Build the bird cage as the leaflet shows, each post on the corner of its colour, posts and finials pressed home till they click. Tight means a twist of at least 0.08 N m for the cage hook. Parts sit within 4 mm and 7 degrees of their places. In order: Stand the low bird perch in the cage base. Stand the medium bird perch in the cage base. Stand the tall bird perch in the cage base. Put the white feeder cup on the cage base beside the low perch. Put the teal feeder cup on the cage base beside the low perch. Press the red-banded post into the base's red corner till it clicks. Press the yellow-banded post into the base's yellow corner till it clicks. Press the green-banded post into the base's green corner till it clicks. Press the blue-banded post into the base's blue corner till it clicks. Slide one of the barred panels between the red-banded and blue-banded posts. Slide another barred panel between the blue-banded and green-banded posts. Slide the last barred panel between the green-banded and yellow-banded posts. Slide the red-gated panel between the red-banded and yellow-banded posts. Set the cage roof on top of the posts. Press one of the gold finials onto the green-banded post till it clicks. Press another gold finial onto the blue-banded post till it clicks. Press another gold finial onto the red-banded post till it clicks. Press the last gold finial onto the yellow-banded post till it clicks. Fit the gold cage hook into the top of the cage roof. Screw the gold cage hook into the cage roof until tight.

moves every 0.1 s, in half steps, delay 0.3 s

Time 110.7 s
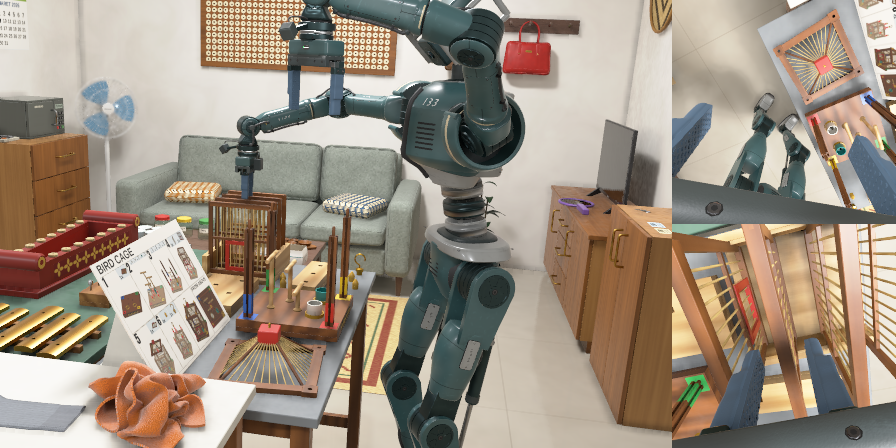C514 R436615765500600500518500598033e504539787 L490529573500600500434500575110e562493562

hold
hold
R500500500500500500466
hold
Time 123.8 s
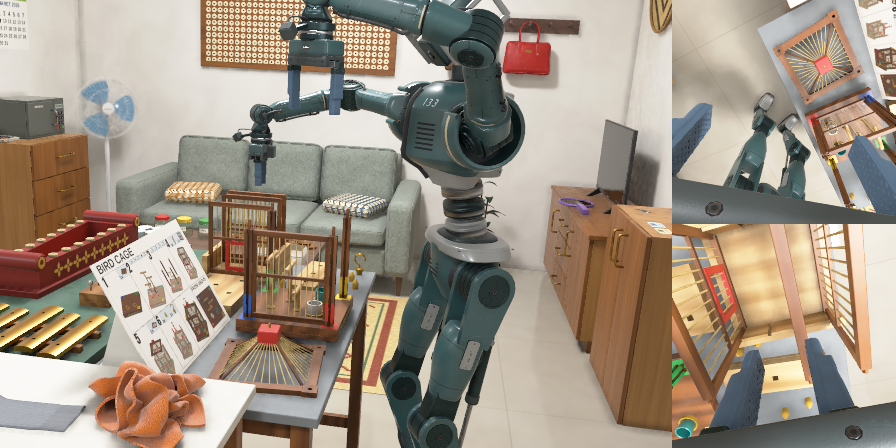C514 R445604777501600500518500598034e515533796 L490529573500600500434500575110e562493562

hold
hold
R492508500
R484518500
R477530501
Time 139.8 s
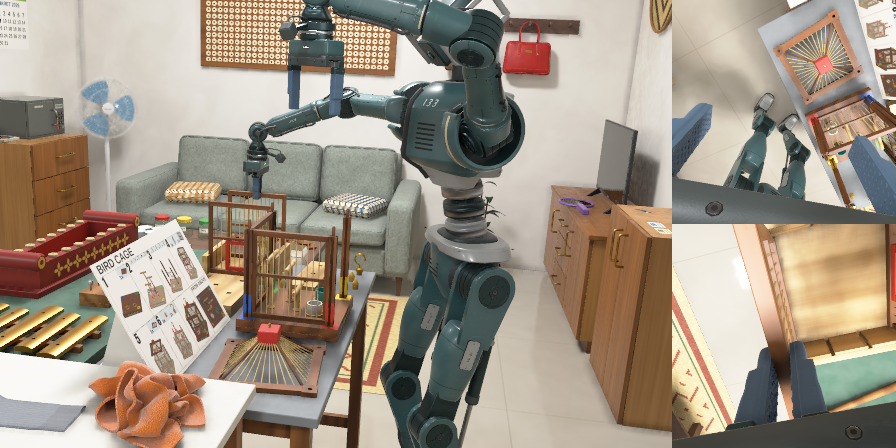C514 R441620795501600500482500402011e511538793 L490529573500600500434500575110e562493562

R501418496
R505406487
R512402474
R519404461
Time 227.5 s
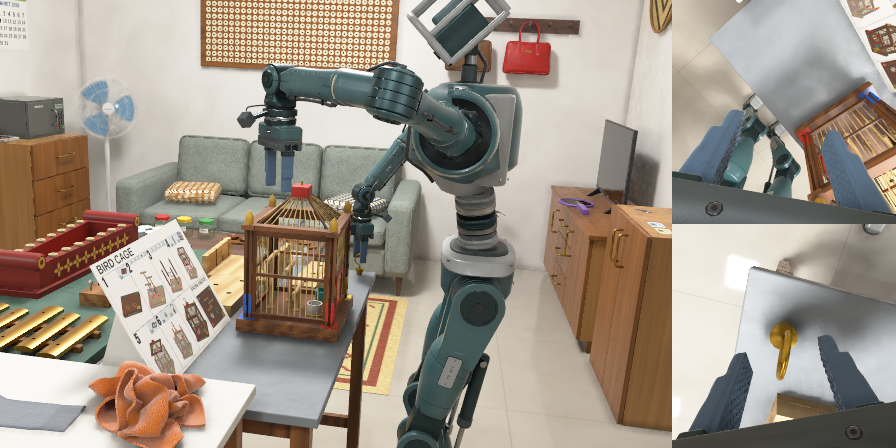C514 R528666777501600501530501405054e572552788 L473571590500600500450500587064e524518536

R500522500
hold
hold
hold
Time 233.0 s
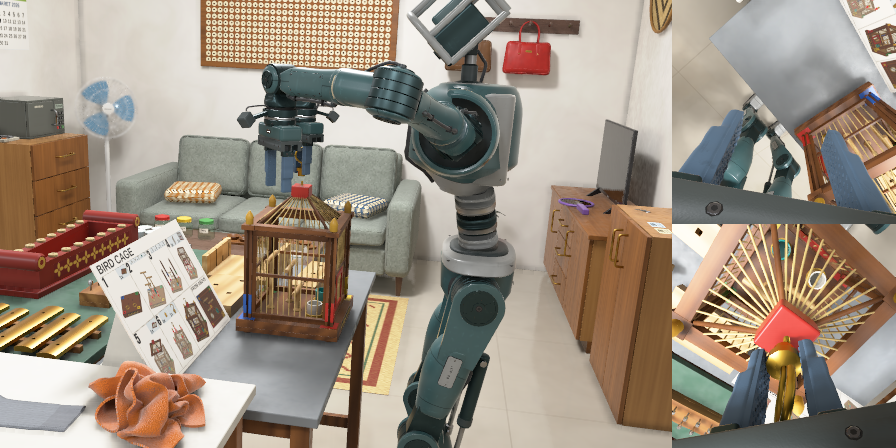C514 R481576673501600500582499443025e513526740 L473571590500600500450500587064e524518536

R500500500500406500500
R500498500500424500500
R500500500500462500500
hold
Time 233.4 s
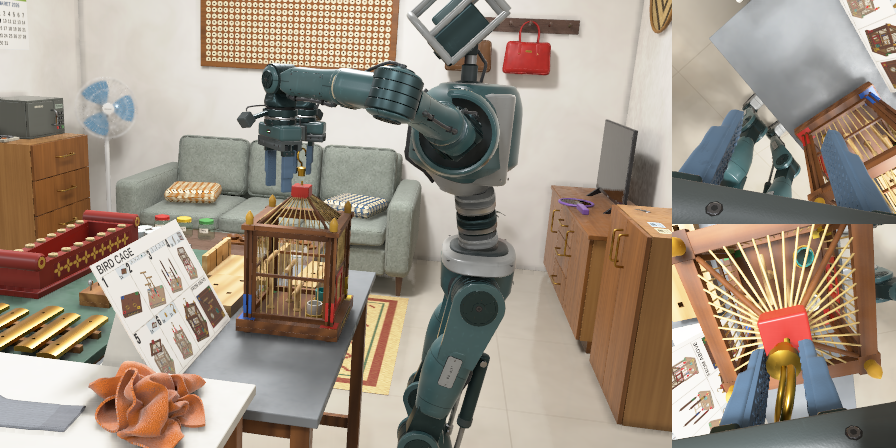C514 R481576673501600500600499500025e512528740 L473571590500600500450500587064e524518536

hold
hold
R502502500
R504506497
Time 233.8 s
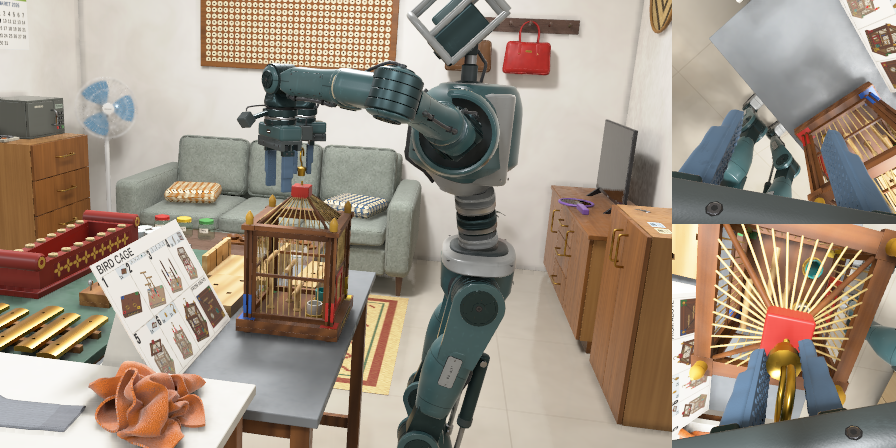C514 R481576673501600500597499526025e512529740 L473571590500600500450500587064e524518536

R504510497
R504510497
R502510498
R502510500
R500512500
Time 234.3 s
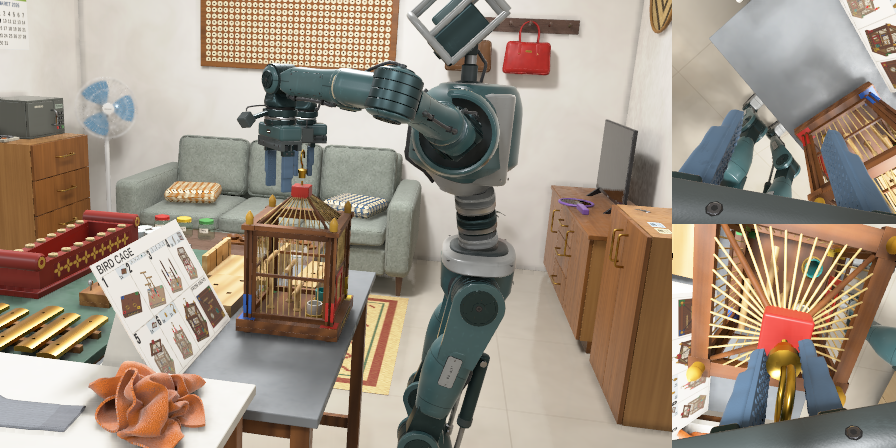C514 R482578673501600500597499526025e512530740 L473571590500600500450500587064e524518536

R500512500
R500512500
R500510500
R500506500
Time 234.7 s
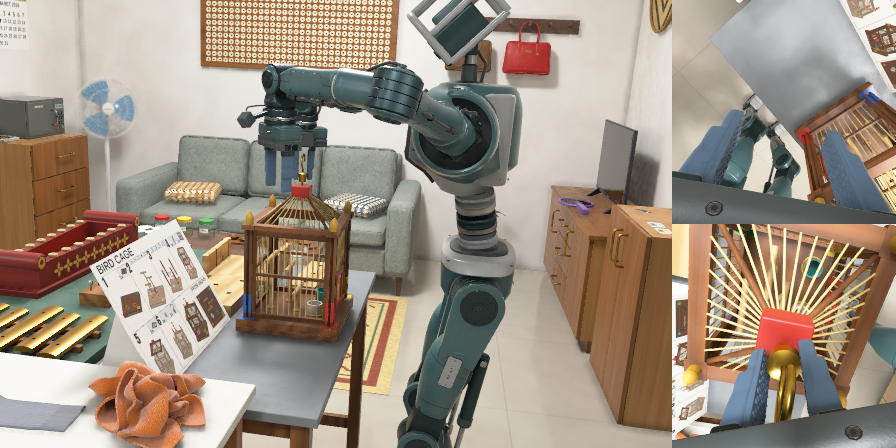C514 R482580673500600500597499525025e512531740 L473571590500600500450500587064e524518536

R500500500
hold
hold
hold
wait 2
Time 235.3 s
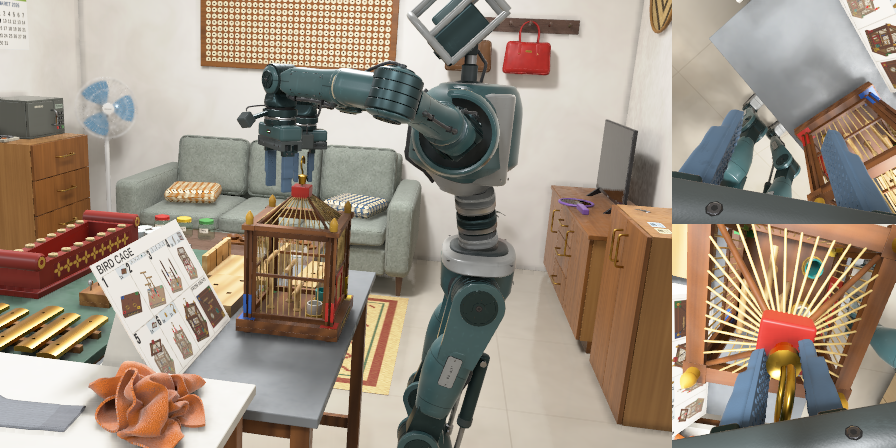C514 R482581673501600500597499526025e512531740 L473571590500600500450500587064e524518536

R500500500500518500500
R500500500500554500500
R500500500500584500500
R500502500500596500500
R498502500500598500500
R498502500500600500500
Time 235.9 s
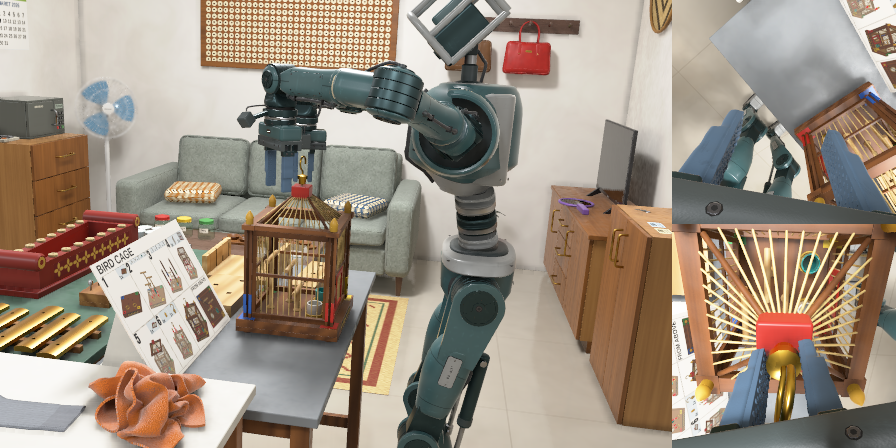C514 R482581673501600500598500483025e512531740 L473571590500600500450500587064e524518536

R498502500500600500500
R498502500500598500500
R498502500500598500500
R498502500500598500500
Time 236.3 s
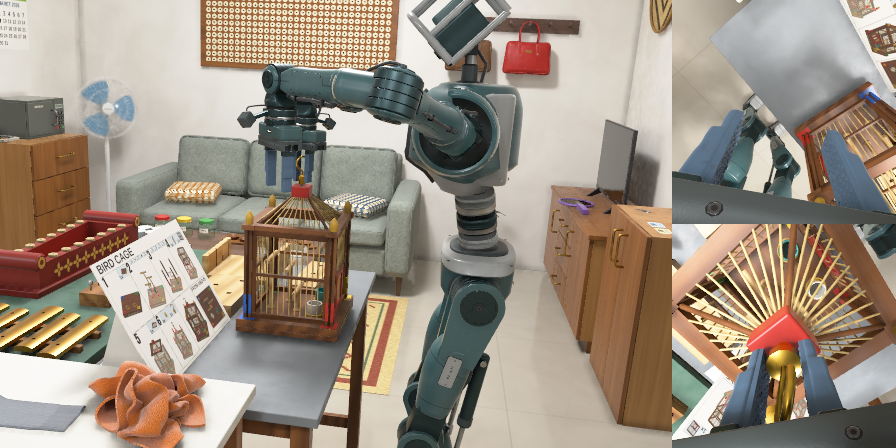C514 R482581673501600500569500428025e512530740 L473571590500600500450500587064e524518536

R498500500500598500500
R498500500500600500500
R498500500500598500500
R498500502500598500500
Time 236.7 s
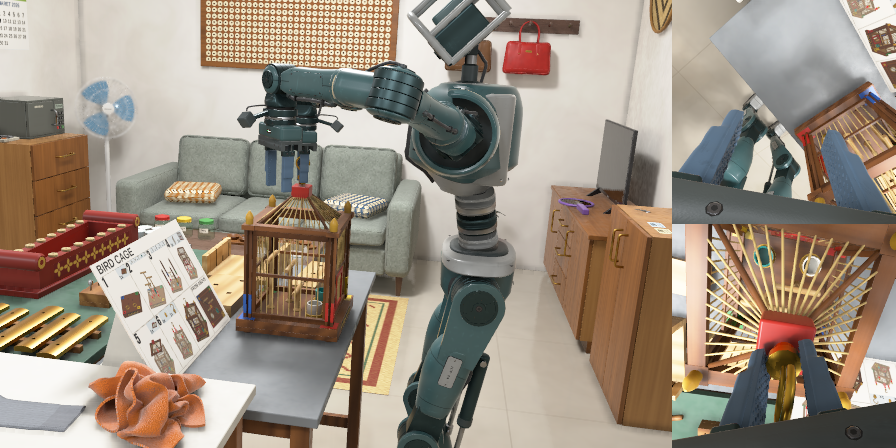C514 R482581673500600500504500400025e512529740 L473571590500600500450500587064e524518536

R498502502500598500500
R500502502500600498500
R500502502500598500500
R500500502500598500500
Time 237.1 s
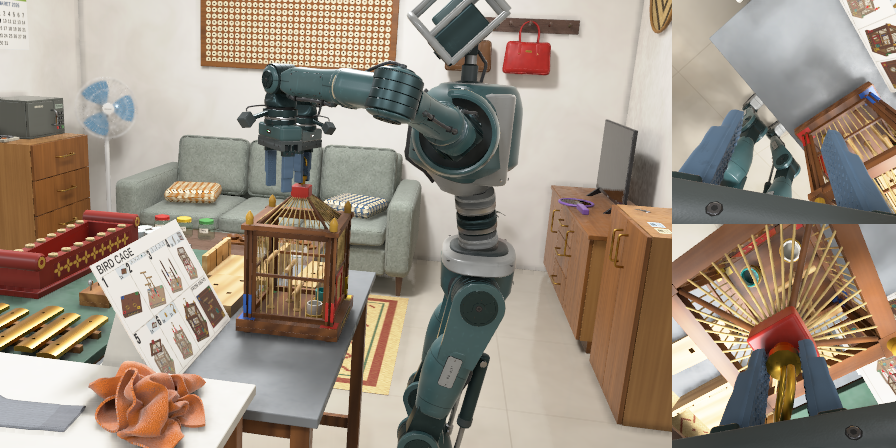C514 R481581673500600500438500422025e513527741 L473571590500600500450500587064e524518535

R500502502500600500500
R500502502500576500500
R500502500500538500500
hold
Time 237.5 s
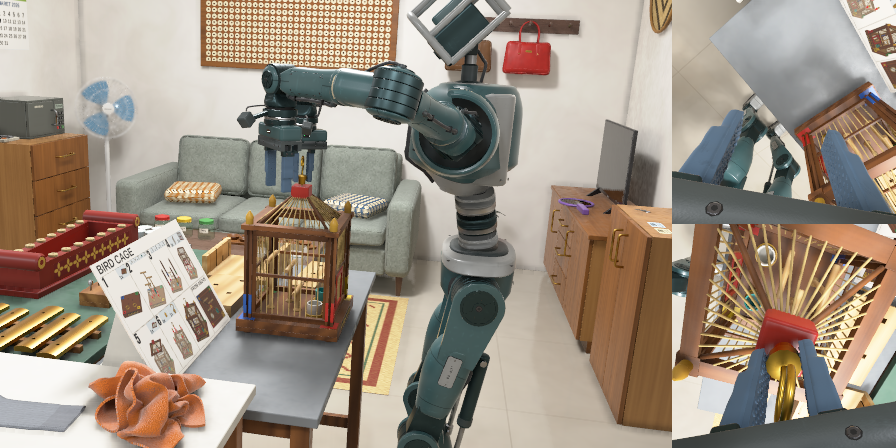C514 R481581673500600500402500483025e513525741 L473571590500600500450500587064e524518535

hold
R500502500500500500525
hold
hold
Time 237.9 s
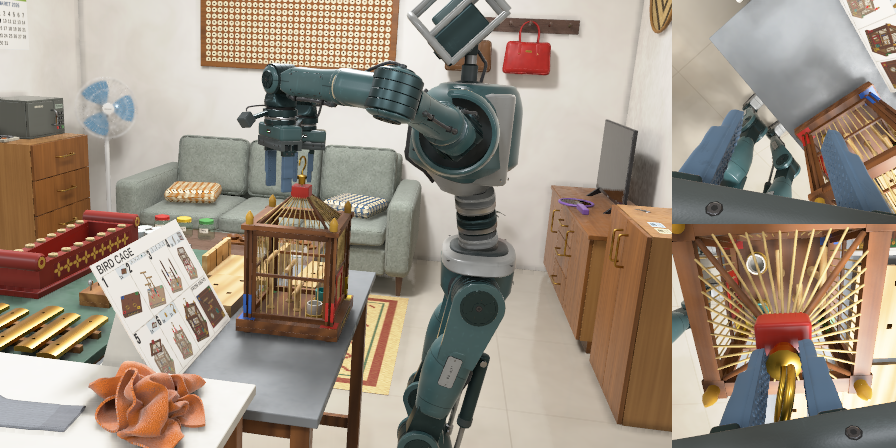C514 R481581673500600500400500500025e513525741 L473571590500600500450500587064e524518536

hold
hold
hold
R500500500500492500500
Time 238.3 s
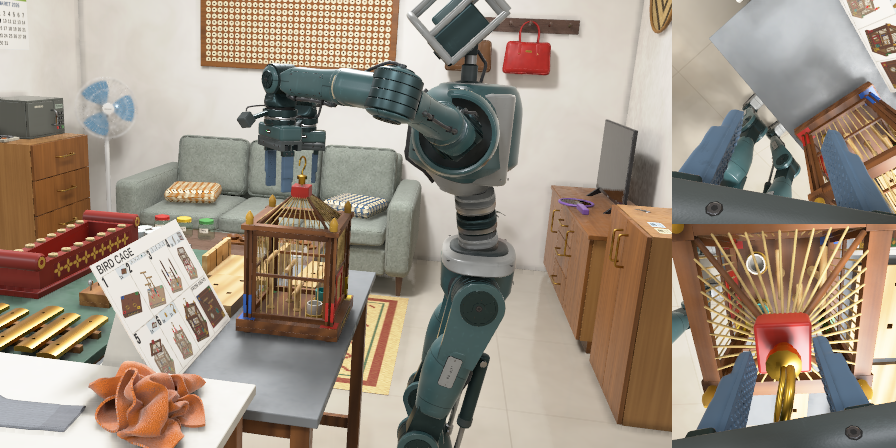C514 R481581673500600500400500500050e513525741 L473571590500600500450500587064e524518536

R500500500500456500500
R500500500500416500500
R500500500500396500500
R500500500500392500500
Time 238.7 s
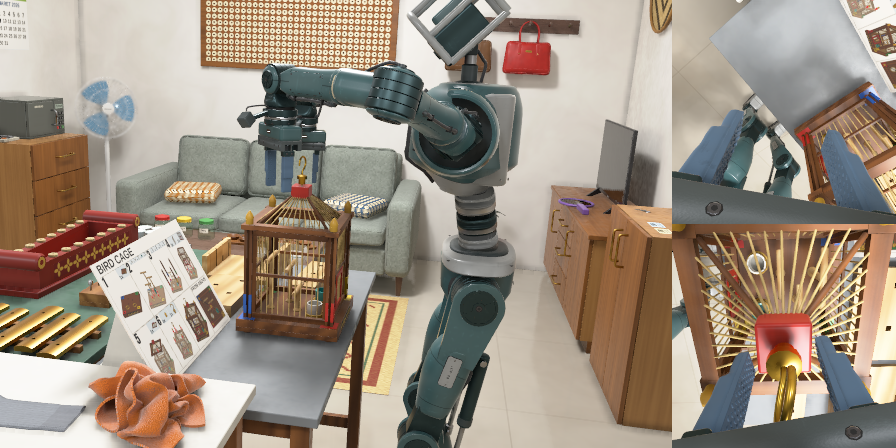C514 R481581673500600500401500487050e513525741 L473571590500600500450500587064e524518536

R500500500500390500500
R500500500500390500500
R500500500498392500500
R500500500498390500500
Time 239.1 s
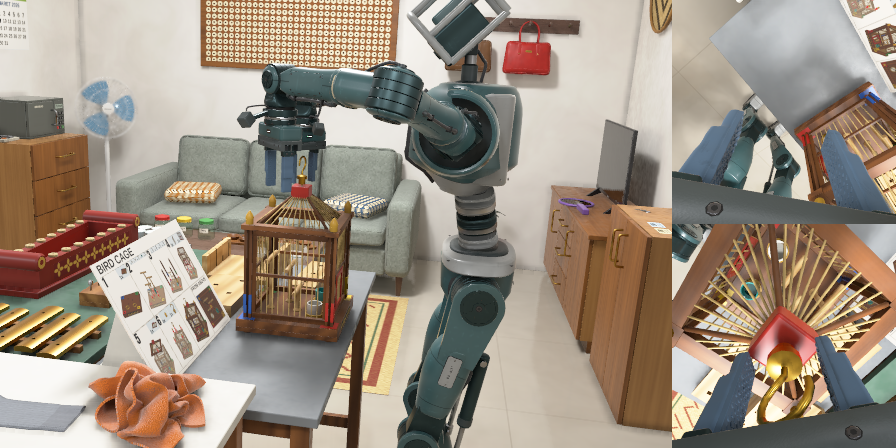C514 R481581673501600500447500415050e513528741 L473571590500600500450500587064e524518536

R500500502500390500500
R500500500500392500500
R500500500500392500500
R500500500500392502500
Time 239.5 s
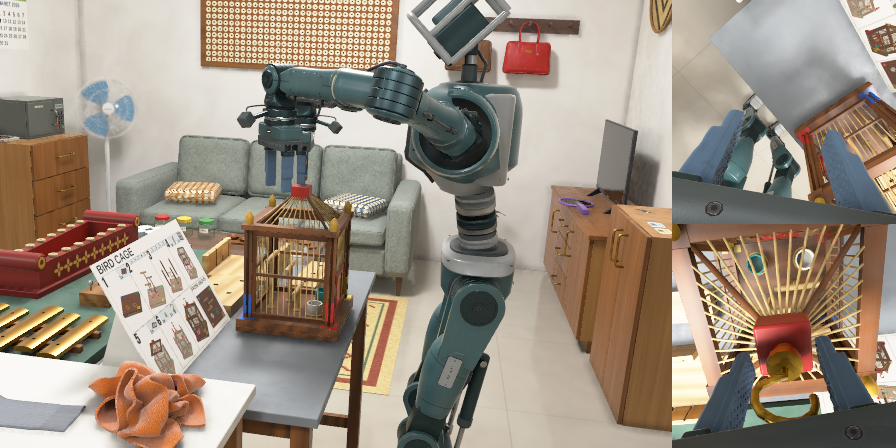C514 R481581673501600500514500401050e512530741 L473571590500600500450500587064e524518536

R500500500500392502500
R500500500500390500500e500500500
R500500500500390500500
R500498500500392500500
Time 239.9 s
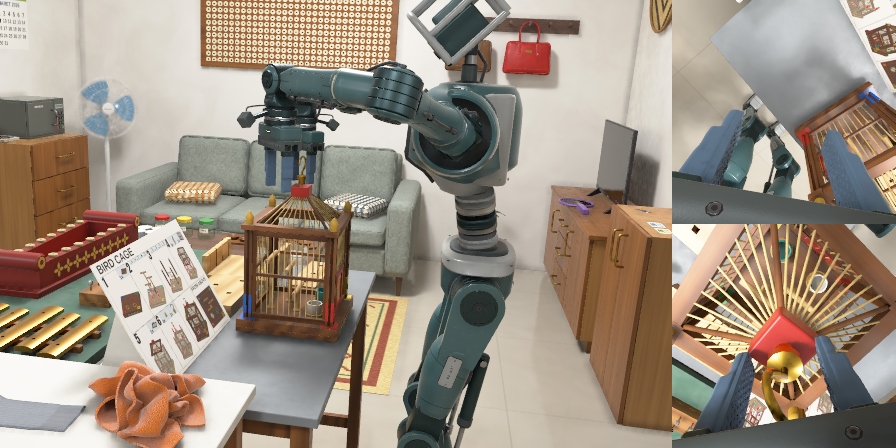C514 R481581673500600500580500440050e512532741 L473571590500600500450500587064e524518536

R502500500500392500500
R500500500500392500500
R500500500500390500500
R500500500500390500500
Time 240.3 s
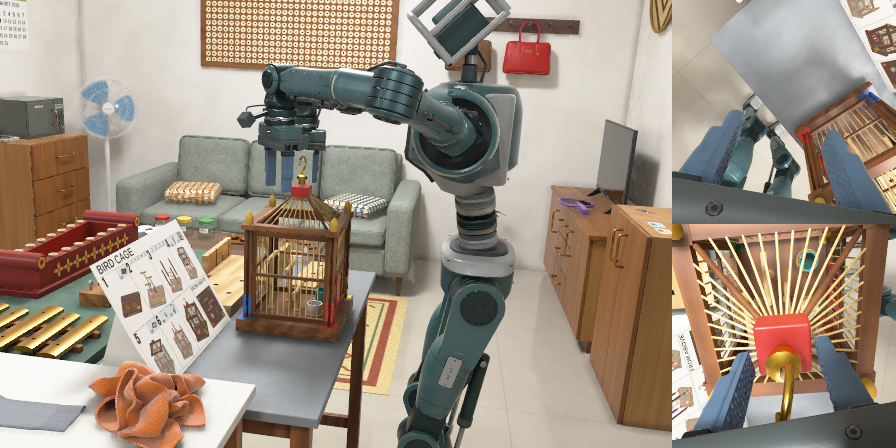C514 R482581673500600501599500515050e512532741 L473571590500600500450500587064e524518536

R500500500500392500500
R500500500500392500500
R500500500500392500500
R500500500500392500500
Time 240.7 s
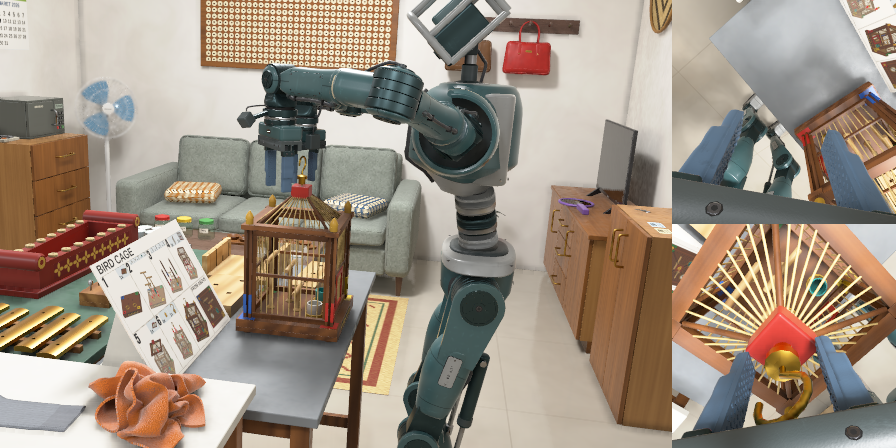C514 R482581673500600501558500582050e512534741 L473571590500600500450500587064e524518536

R500500500500390500500
R500500500500392500500
R500500500500390500500
R500500500500398500500
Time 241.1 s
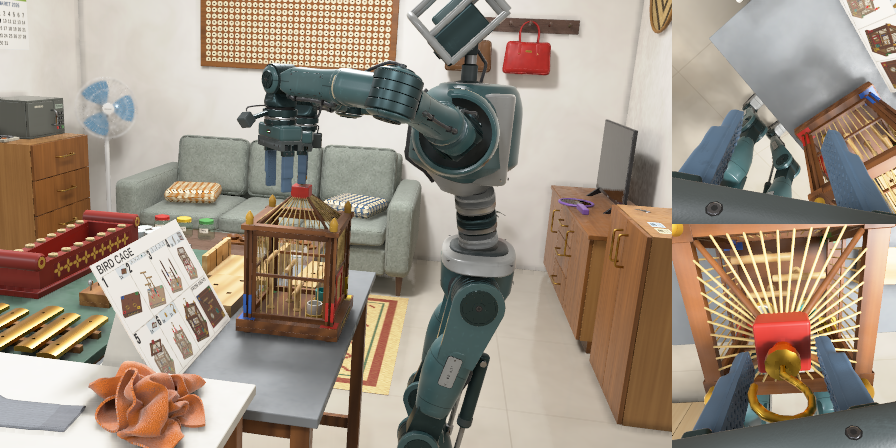C514 R482581673500600500483500598050e512535741 L473571590500600500450500587064e524518535

R500500500500436500500
hold
R500500500500496500500
hold
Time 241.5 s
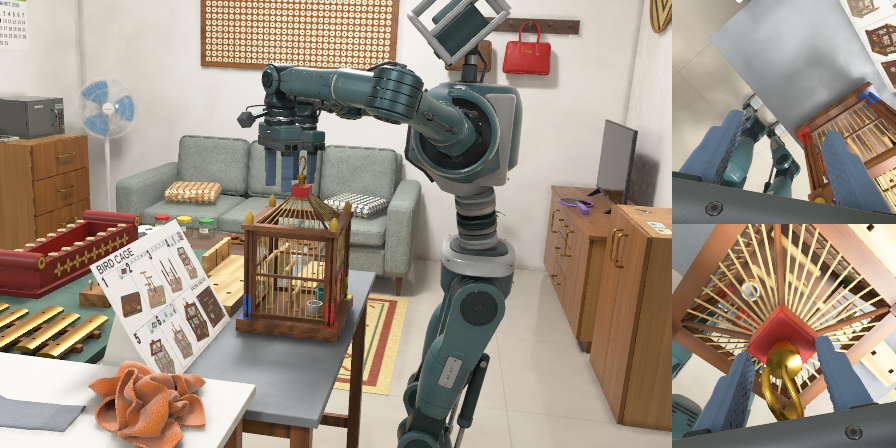C514 R482581673500600500425500566050e512536741 L473571590500600500450500587064e524518535

hold
R500500500500500500471
hold
hold
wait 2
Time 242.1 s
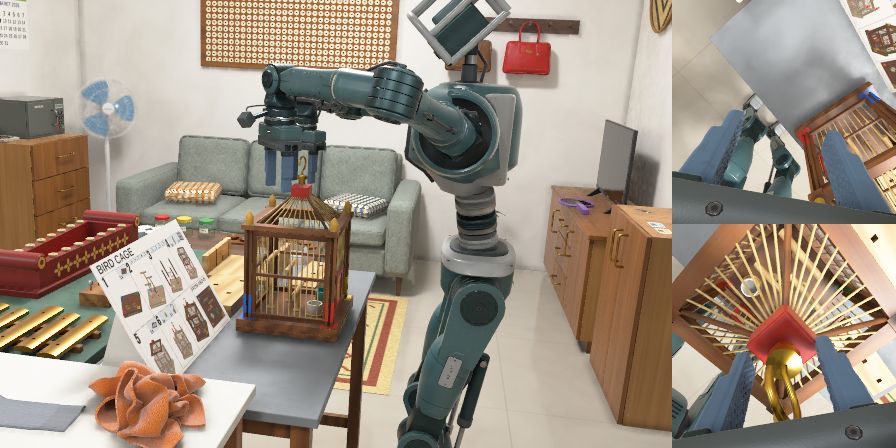C514 R482581673500600500424500565040e512536741 L473571590500600500450500587064e524518536

hold
R500500500500508500500
R500500500500544500495
R500500500500584500500e500492498
